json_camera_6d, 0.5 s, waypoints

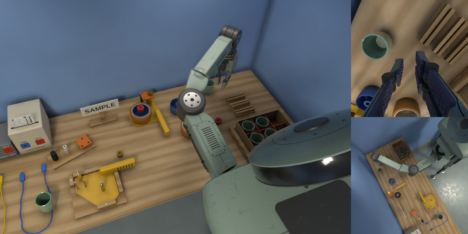R 211 -159 1340, -2 66 75, 83 43 -35, 20. Base. Camera 1031, 3 -65 -76
{"arm": {"position": [0.211, -0.159, 1.340], "rotation": [0.556, -0.619, 0.555, 0.831, 0.433, -0.350], "gripper": 0.020}, "base": [0.000, 0.000, 0.000]}

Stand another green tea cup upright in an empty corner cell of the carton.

{"arm": {"position": [0.177, -0.169, 1.380], "rotation": [0.728, -0.509, 0.459, 0.685, 0.569, -0.455], "gripper": 0.020}, "base": [0.000, 0.000, 0.000]}
